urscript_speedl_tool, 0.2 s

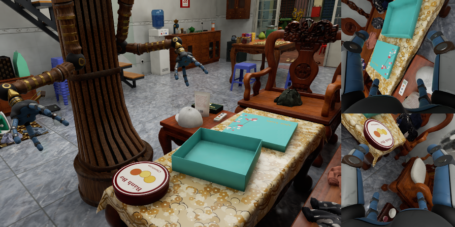R -567 437 952, 72 51 -47, -52 -6 -85, 195, tips 0 -110 179, 109 0 179, 0 109 179, -109 0 179. L 126 358 1591, 32 68 -66, -91 5 -40, 195, tips 0 110 179, 110 0 179, 0 -110 179, -110 0 179. Camera 714, -1 37 93, 100 4 0

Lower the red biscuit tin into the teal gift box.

speedl(in_tool([-0.001, 0.001, 0.004, 0.00, 0.00, 0.00]), a=5) # right
rq_move(0) # right
set_thumb([0.000, 0.000, 0.000]) # right
set_index([0.000, 0.000, 0.000]) # right
set_middle([0.000, 0.000, 0.000]) # right
set_ring([0.000, 0.000, 0.000]) # right
speedl(in_tool([0.001, 0.000, 0.004, 0.00, 0.00, 0.00]), a=5) # left
rq_move(0) # left
set_thumb([0.000, 0.000, 0.000]) # left
set_index([0.000, 0.000, 0.000]) # left
set_middle([0.000, 0.000, 0.000]) # left
set_ring([0.000, 0.000, 0.000]) # left
